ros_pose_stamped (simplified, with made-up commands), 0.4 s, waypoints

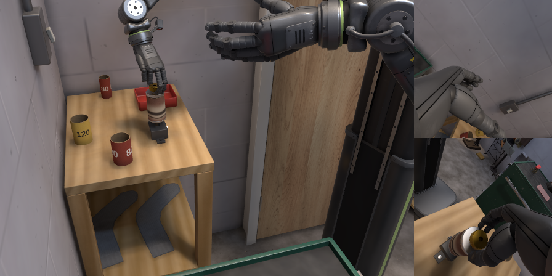R 414 -395 1019, 1 -14 -99, -6 99 -14, 43, tips 12 11 104, 21 66 105, 5 66 105, -8 34 51, -18 33 46. L 477 56 1325, 17 -99 2, -95 -16 28, 81, tips 13 10 103, 18 -89 104, 3 -89 105, -11 -90 102, -24 -88 86. Base. Camera 811 508 1474, -45 -71 -54, -85 53 0
right_pose: {position: {x: 0.4140, y: -0.3949, z: 1.0189}, orientation: {x: -0.028, y: 0.997, z: -0.072, w: 0.001}}
right_gripper: {position: 0.0425}
right_thumb: {thumb_x: 0.0123, thumb_y: 0.0110, thumb_z: 0.1042}
right_index: {index_x: 0.0206, index_y: 0.0665, index_z: 0.1053}
right_middle: {middle_x: 0.0048, middle_y: 0.0658, middle_z: 0.1049}
right_ring: {ring_x: -0.0085, ring_y: 0.0341, ring_z: 0.0510}
right_little: {little_x: -0.0185, little_y: 0.0334, little_z: 0.0462}
left_pose: {position: {x: 0.4771, y: 0.0563, z: 1.3254}, orientation: {x: 0.595, y: -0.369, z: 0.475, w: 0.533}}
left_gripper: {position: 0.0806}
left_thumb: {thumb_x: 0.0126, thumb_y: 0.0103, thumb_z: 0.1033}
left_index: {index_x: 0.0178, index_y: -0.0890, index_z: 0.1043}
left_middle: {middle_x: 0.0033, middle_y: -0.0895, middle_z: 0.1053}
left_ring: {ring_x: -0.0106, ring_y: -0.0901, ring_z: 0.1021}
left_little: {little_x: -0.0237, little_y: -0.0879, little_z: 0.0857}
base: {forward: 0.0000, left: 0.0000, turn_left: 0.000}

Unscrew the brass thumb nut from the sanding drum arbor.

right_pose: {position: {x: 0.4143, y: -0.3947, z: 1.0199}, orientation: {x: 0.448, y: 0.891, z: -0.061, w: -0.031}}
right_gripper: {position: 0.0413}
right_thumb: {thumb_x: 0.0129, thumb_y: 0.0117, thumb_z: 0.1042}
right_middle: {middle_x: 0.0050, middle_y: 0.0660, middle_z: 0.1050}
right_ring: {ring_x: -0.0085, ring_y: 0.0342, ring_z: 0.0528}
right_little: {little_x: -0.0176, little_y: 0.0334, little_z: 0.0477}
left_pose: {position: {x: 0.4773, y: 0.0563, z: 1.3254}, orientation: {x: 0.595, y: -0.369, z: 0.475, w: 0.533}}
base: {forward: -0.0001, left: -0.0001, turn_left: 0.000}
